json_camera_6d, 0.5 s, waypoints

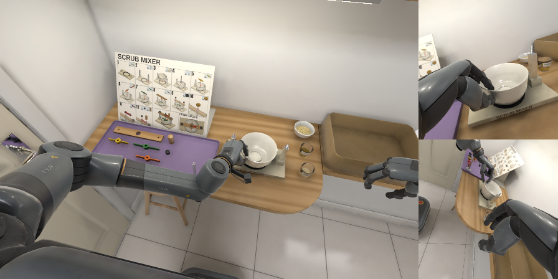R 470 135 561, 1 61 79, -77 -50 39, 35, tips 17 21 123, 26 72 125, 6 73 124, -13 41 67. L 126 63 747, 45 33 83, -14 94 -30, 1, tips 16 -33 123, 24 -57 125, 6 -44 66, -13 -42 58. Base. Head 11 53. Camera 712, 0 -61 -80
{"right": {"position": [0.470, 0.135, 0.561], "rotation": [-0.638, 0.614, -0.465, -0.770, -0.503, 0.392], "gripper": 0.035, "thumb": [0.017, 0.021, 0.123], "index": [0.026, 0.072, 0.125], "middle": [0.006, 0.073, 0.124], "ring": [-0.013, 0.041, 0.067]}, "left": {"position": [0.126, 0.063, 0.747], "rotation": [0.882, -0.018, -0.471, -0.139, 0.944, -0.298], "gripper": 0.001, "thumb": [0.016, -0.033, 0.123], "index": [0.024, -0.057, 0.125], "middle": [0.006, -0.044, 0.066], "ring": [-0.013, -0.042, 0.058]}, "base": [0.000, 0.000, 0.000], "head": [0.200, 0.920]}

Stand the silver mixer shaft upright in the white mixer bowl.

{"right": {"position": [0.470, 0.135, 0.561], "rotation": [-0.638, 0.614, -0.465, -0.770, -0.503, 0.392], "gripper": 0.035, "thumb": [0.017, 0.021, 0.123], "index": [0.026, 0.072, 0.125], "middle": [0.006, 0.073, 0.124], "ring": [-0.013, 0.040, 0.066]}, "left": {"position": [0.121, 0.050, 0.727], "rotation": [0.882, -0.018, -0.471, -0.140, 0.944, -0.298], "gripper": 0.010, "thumb": [0.017, -0.027, 0.123], "index": [0.026, -0.065, 0.125], "middle": [0.006, -0.044, 0.075], "ring": [-0.013, -0.041, 0.067]}, "base": [0.000, 0.000, 0.000], "head": [0.197, 0.919]}
